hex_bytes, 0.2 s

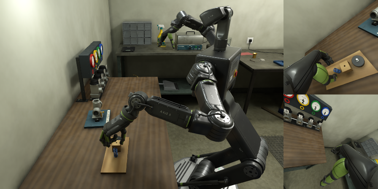R 172 329 1452, 0 100 0, -82 0 57, 96, tips 15 -12 123, 21 106 124, 4 106 125, -13 107 122, -28 104 102. L -119 547 662, 1 100 0, 99 -1 11, 37, tips 15 -20 124, 24 -73 125, 6 -73 125, -10 -40 66, -21 -39 60. Base. Camera 631, -1 44 90, 100 1 0

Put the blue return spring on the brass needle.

8008008008008008000008008008008008008008008008008008008008008008007FD7F68A3800800800B317FF7E7800800819800800821800800800800800800800800800800
